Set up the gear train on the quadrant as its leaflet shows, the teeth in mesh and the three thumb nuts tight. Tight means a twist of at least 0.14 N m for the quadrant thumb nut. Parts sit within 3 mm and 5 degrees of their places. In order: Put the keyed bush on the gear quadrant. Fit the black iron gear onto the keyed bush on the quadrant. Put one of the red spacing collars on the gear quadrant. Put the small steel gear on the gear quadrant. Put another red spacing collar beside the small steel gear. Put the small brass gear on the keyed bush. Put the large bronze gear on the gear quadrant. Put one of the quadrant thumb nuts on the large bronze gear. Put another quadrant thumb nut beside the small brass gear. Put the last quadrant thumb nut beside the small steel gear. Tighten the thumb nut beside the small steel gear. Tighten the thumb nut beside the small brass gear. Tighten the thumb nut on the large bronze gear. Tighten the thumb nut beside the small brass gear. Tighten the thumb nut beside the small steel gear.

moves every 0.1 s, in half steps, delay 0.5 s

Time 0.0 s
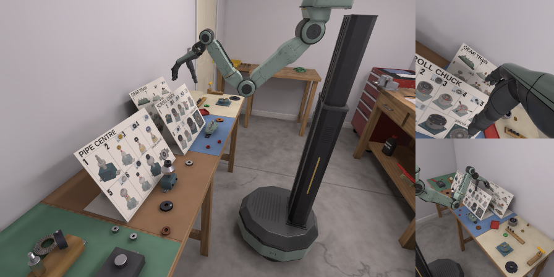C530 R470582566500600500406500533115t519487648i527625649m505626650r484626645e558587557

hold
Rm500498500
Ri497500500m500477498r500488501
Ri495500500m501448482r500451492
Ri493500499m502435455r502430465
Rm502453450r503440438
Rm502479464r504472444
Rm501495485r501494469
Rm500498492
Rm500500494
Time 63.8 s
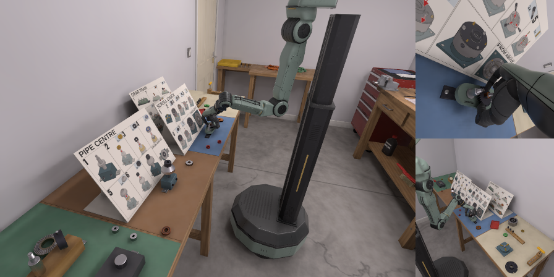C530 R512654562517595525425497566027t520525635i521589638m508554576r487552567e608615556

R500480500t499498505i500501505
R500468497501500498500t499499504i500502505
R500450484508496494500t499497504i499503502m500499505r500498504
R497440466514488489500t500496501i499504499m500500507r500499506
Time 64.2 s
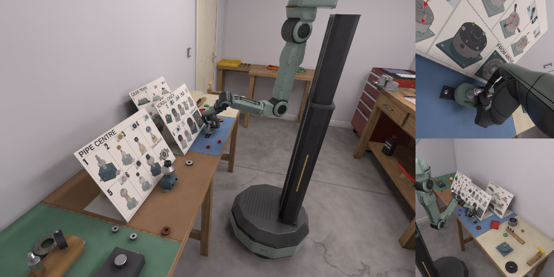C530 R512653562517595525424497565030t520523637i521590639m508554576r487552567e608615556

R492454440523476485500t500494500m500500507r500499506
R492474418527466483500i500503499m500500507r500499507
R492490403522460489500i500502500m500499506r500499506
R494498397511458496500m500499505r500499505
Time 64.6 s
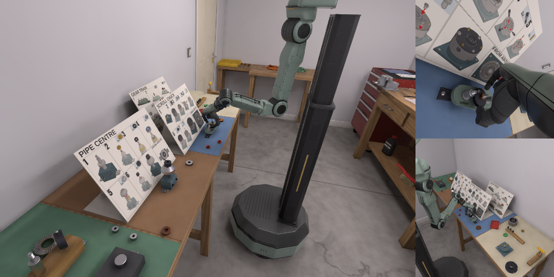C530 R512647562518595526424497565033t519521641i520592645m508554576r487552567e606615555

R495508398504456498500i500501500
R495518398498456499500t500499500
R493530401496456499500
R494542410496460499500
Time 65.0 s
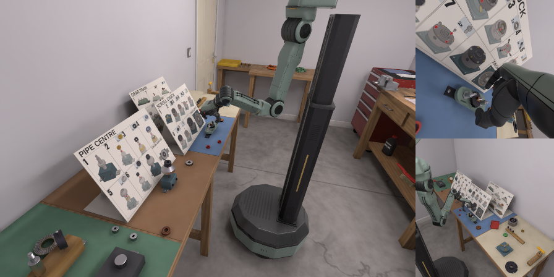C530 R510638548520587545412495547040t519516642i520596643m508553585r487549576e600614549

R496554435493470499500
R499560460493482499500
R501548483496492499500
R501532496
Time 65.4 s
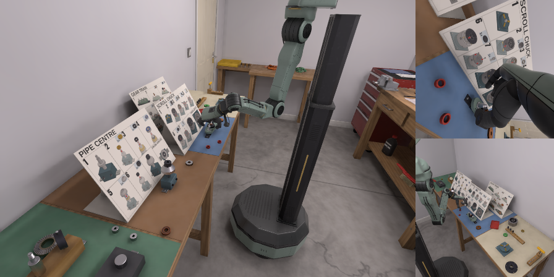C530 R509640528506585553402495520041t519515642i520597644m508552589r487549579e600614547

R500518500497498500500
R499508502
hold
hold
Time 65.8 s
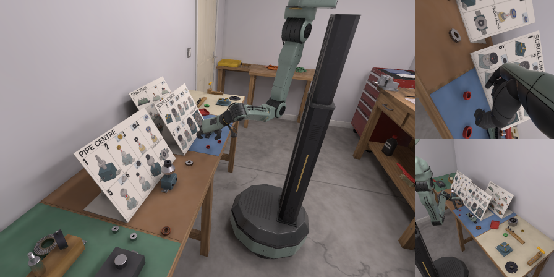C530 R507652512495586551400496496041t519515642i520597643m508552589r487549579e602614546

hold
hold
hold
R500504500t501504494i501497494
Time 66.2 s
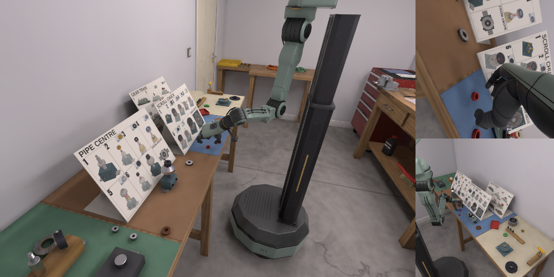C530 R507655512494586550400496495041t519515642i520597643m508552589r487549579e603614547

R500510500t502507488i502494488
R500516500499502502500t503510488i502491488
R498518499t502510492i502491493
R498520499t500502500i500497500
R500520500t500497501i500499500
R500516500t500499499i500498499
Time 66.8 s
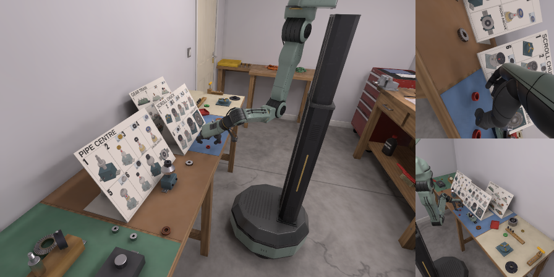C530 R507656512494587550400496495037t520517639i520595640m508552589r487549579e603614547

R500512500
R500508500t500503499
R500504500t500501500
Rt501506499i501495499m500500498r500500498
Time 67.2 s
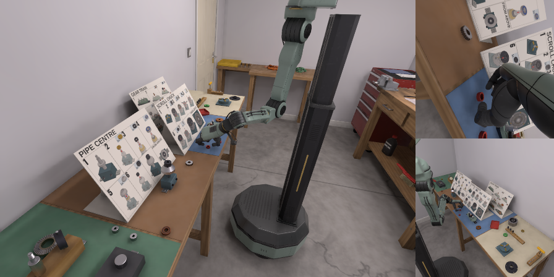C530 R507661512494587550400495496026t521525631i522587632m508552589r487549579e603614547

Rt501501500i500500501m500500501r500500501
Rt500502500i500499500m500500501r500500501
Ri500502501
Ri500498500
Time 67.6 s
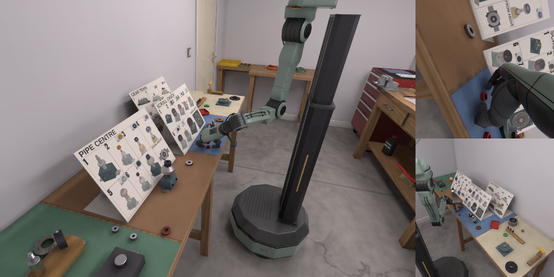C530 R507663512494587549400495496023t522526629i523584630m508552589r487549579e603614547

Rt500504500i500495500
Rt500505500
Ri500495500
Rt500503500i501495500
Ri501495500
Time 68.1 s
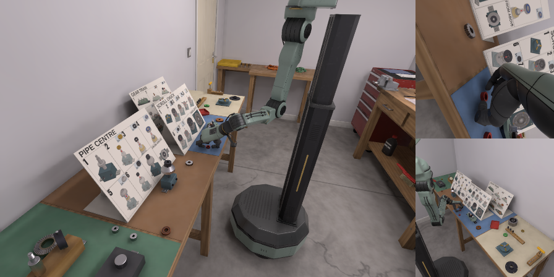C530 R507663512494587549400495496019t522529629i523583630m508552590r487549580e603614547

Rt500502500i501495500
Ri499500500
Rt500501499i500498499m500500499r500500499
Rt501504498i501496498m500500496r500500496
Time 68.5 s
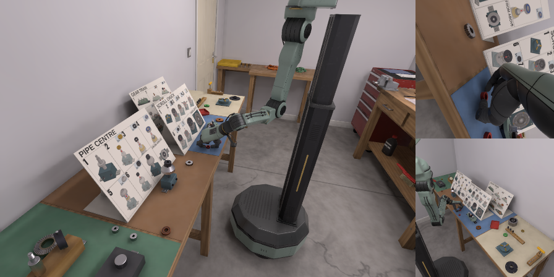C530 R507663512494587549400495496011t522534629i523576630m508552590r487549580e603614547

Rt501506497i501493497
Rm500500496r500500496
Rt500507498i501492497m500500496r500500497
Rt500504499i501494498m500500496r500500497
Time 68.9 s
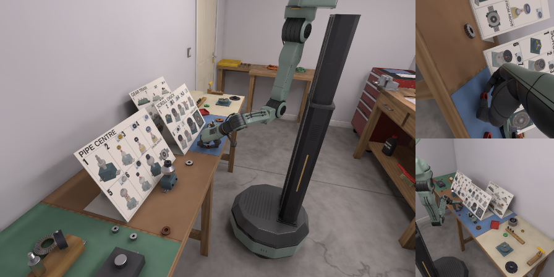C530 R507663512494587549400495496009t522535629i524574631m508552590r487549580e603614547

Rt500502499i501496499m500500496r500500497
R500498500m500500496r500501497
R500486500r500501497
R500468503m500501498
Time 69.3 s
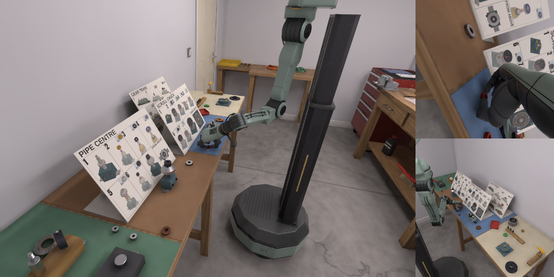C530 R507663512494587549400495496008t523536628i524573630m508552585r487549575e603614547

R502440517500502500500
R504418537500506500500
R508416563500512500500t500503499i500495498r500501500
R510426588501516498500m500500499r500501499
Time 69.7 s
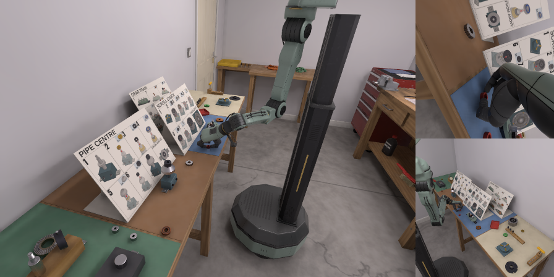C530 R507661512494587549400495496008t522536629i524573631m508552579r487550571e603614547

R511444607501518498500t500504498i501494497r500501498
R512460615503518500500t500505498m500501498
R515476621503520500500t500506497i501493496
R514486622503520500500t500507497i501492496
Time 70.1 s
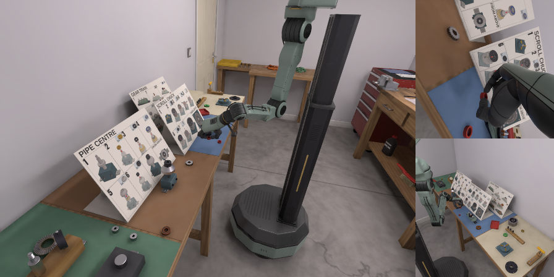C530 R508645520496587549400495501008t522536629i524573631m508553578r487550570e605615549

R514500619503520500500m500500499
R513512614503520500500
R509524593503516500500r500501499
R507534568503512500500
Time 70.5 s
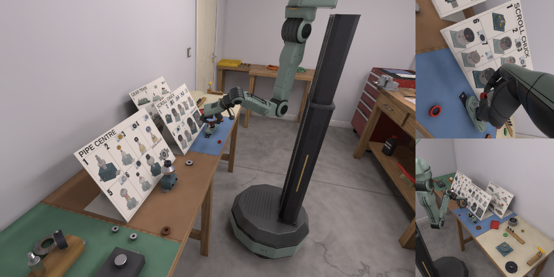C530 R511636545503587549401495514009t522536629i524573631m508554577r487551568e610615555

R504534537
R503528513
R502518501502500501500t500506498i501493497
R500508500t500503499i501495498
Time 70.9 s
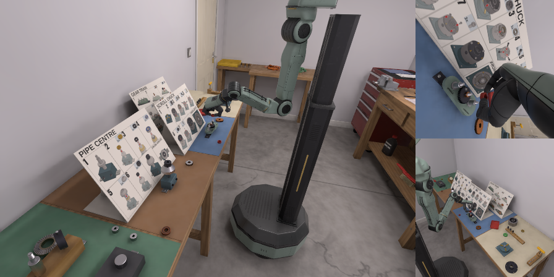C530 R513638568510587548404496528009t522536629i524573631m508554576r487551568e616615558

R500504500i501496498m500500501r500499501
Rm500499502r500499502
hold
hold
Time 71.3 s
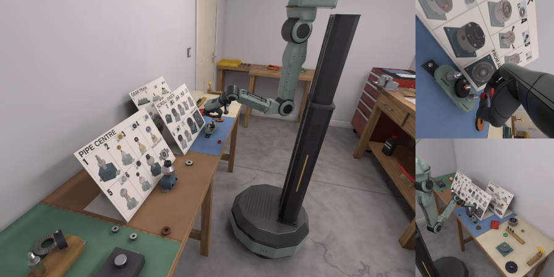C530 R514644573511587548405496530009t522536629i524573631m508554576r487552567e619615558

hold
R500502500
R497506497499500502500
R496508499
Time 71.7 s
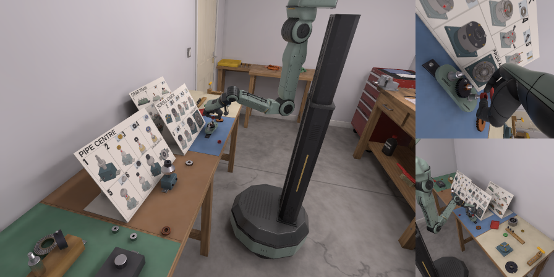C530 R514644573511587548405495530008t522536629i524573631m508553577r487551569e619615558

R497508500
R500508500
R500508500
R500508500
R500510500
R500508500
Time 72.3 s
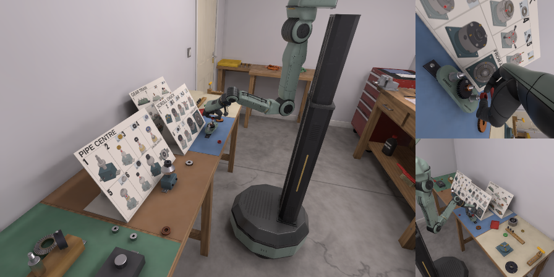C530 R514645573511587548405495530008t522536629i524573631m508553578r487551569e619615558

R500506500
R500506500
hold
R500506500
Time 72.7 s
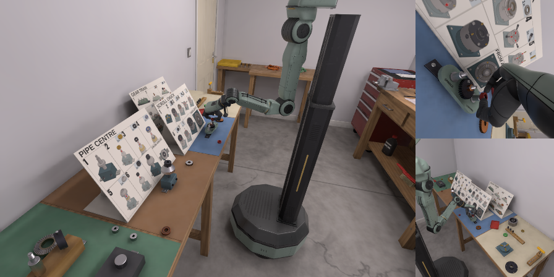C530 R513647573511587548405495530008t522536629i524573631m508553578r487551569e619615558

R500510500
R500512500m500500501r500500501
R500510500
R500510500
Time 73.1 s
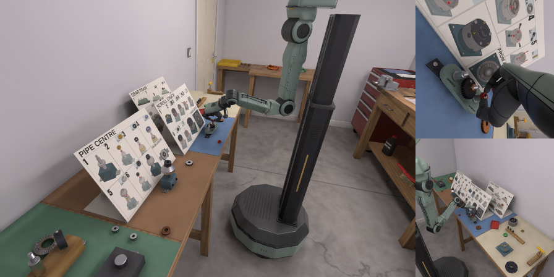C530 R513649573511587548405495530008t522536629i524573631m508553578r487551569e620615559

R500510500
R500510500
R500510500
R500508500
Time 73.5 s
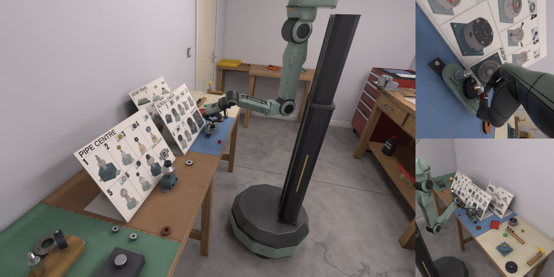C530 R513651573511587548405495530008t522536629i524573631m508553578r487551569e620615559

R500506500
hold
hold
Rt500502499i500497498
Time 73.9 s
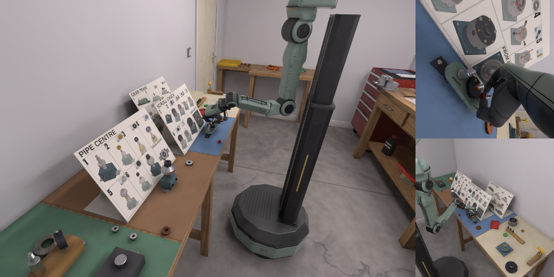C530 R513653573511587548405495530008t522536629i524573631m508553578r487551570e621615559

Rt500501500i500499500
Rt500499500i500501500
hold
Rt500499500i500501500
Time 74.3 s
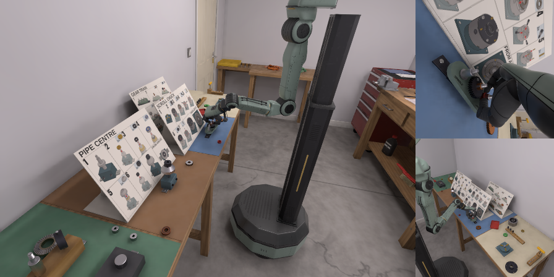C530 R514654573511587548405495530008t522536629i524573631m508553578r487551570e621615559

Rt500498500i500501500
Rt500496501i500503500
Rt500493500i499508500m500499503r500499503
Rt500491501i498511499m500499507r500498506
Rt499490501i498512499m500500507r500499506
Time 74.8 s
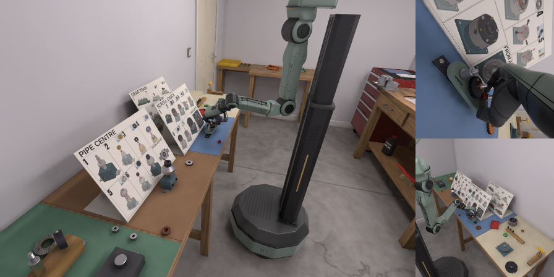C530 R514654573511587548405495530010t522535629i524574631m508553578r487551570e621615559

Rt499492503i498509501m500500503r500499506
Rt500497501m500500504r500499504
Rt500500499m500500504
Rm499500505
Rm499501506r500500501
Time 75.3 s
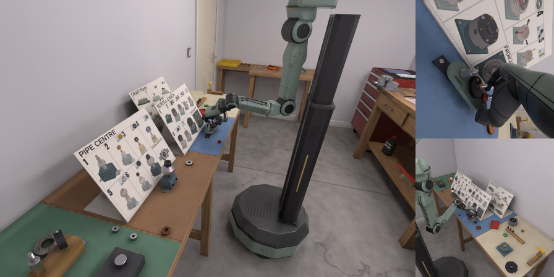C530 R513654573511587548405495530020t522528630i523582631m508552582r487550573e621615559

R500502503m499501507
R500500503m500501507
R500490503m500501506
R500476497
R493454477500496500500m500501500
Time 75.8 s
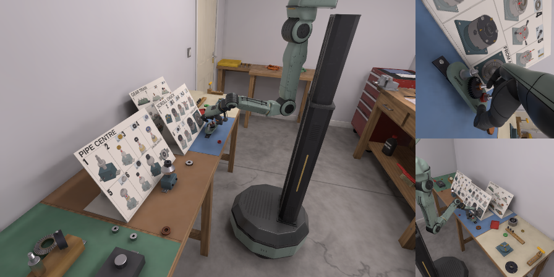C530 R513654573510587548405495530031t521521630i521590632m508552586r487548579e621615559

R486442450500492500500m500500497
R476454419501486498500m500500496
R468474394503482497500
R465488384501482498500
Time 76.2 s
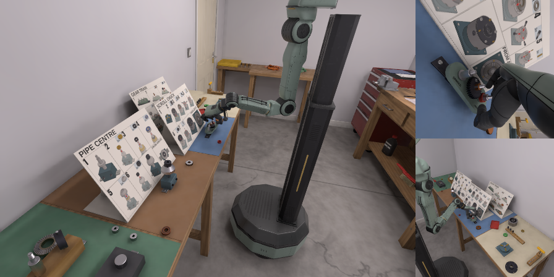C530 R513652573511587548405495530031t521521630i521591632m507552593r487548580e620615559

R465494381500480497500
R467496383500480497500
R467498383498480499500
R465502381498480499500
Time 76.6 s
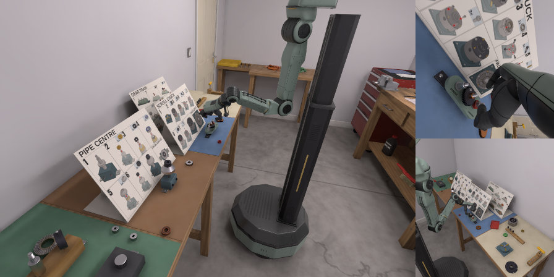C530 R509641559506587550403495522031t521521630i521591632m507553590r487548580e612615556

R465504381500478500500
R465506381500478500500
R467510383498480499500
R467514385498480499500
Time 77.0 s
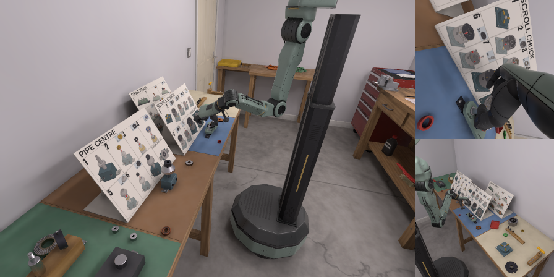C530 R503640537501586551401496509031t521521630i521591632m507553590r487548580e603615551

R467518385500480500500
R467522388500480500500
R469530395498480499500
R476538419497484500500
